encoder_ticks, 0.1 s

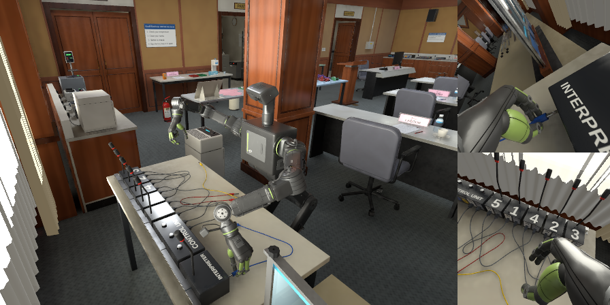R joints 136 80 -111 105 -68 89 -141, 383 -341 1078, -34 36 -87, 93 0 -37, 44, tips 15 17 124, 24 76 125, 7 77 125, -10 41 66, -21 39 60. L joints 94 45 -114 71 -112 91 -54, 549 445 844, 2 1 -100, 12 -99 0, 7, tips 15 -34 125, 24 -57 126, 6 -56 125, -10 -43 56, -22 -42 51. Torso joints 363. Base. Camera 983 1023 1642, -52 -75 -40, -82 57 0
3593,2954,789,3243,1270,3057,440,44,15,17,124,24,76,125,7,77,125,-10,41,66,-21,39,60,3118,2563,753,2854,771,3083,1429,7,15,-34,125,24,-57,126,6,-56,125,-10,-43,56,-22,-42,51,363,0,0,2048

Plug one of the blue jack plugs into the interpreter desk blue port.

3594,2955,789,3243,1270,3057,440,45,15,17,124,24,76,125,6,77,125,-10,41,66,-21,39,60,3115,2552,754,2835,772,3078,1423,0,17,-47,120,22,-49,123,6,-50,122,-10,-43,56,-22,-42,51,363,0,0,2048
